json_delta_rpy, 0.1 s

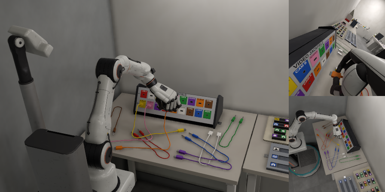R 676 -107 96, 4 -2 -100, -3 -100 2, 5, tips 24 47 154, 25 83 156, 9 64 89, -15 61 79, -32 60 72. Base. Camera -919 -698 1178, 79 36 -50, 38 -92 -7

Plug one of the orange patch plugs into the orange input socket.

{"arm": {"position": {"x": 1.9, "y": 0.1, "z": -0.3}, "rotation": {"roll": 0.1, "pitch": 0.4, "yaw": -0.1}, "grip": 0.00, "thumb": {"thumb_x": -0.1, "thumb_y": -0.9, "thumb_z": 0.4}}}
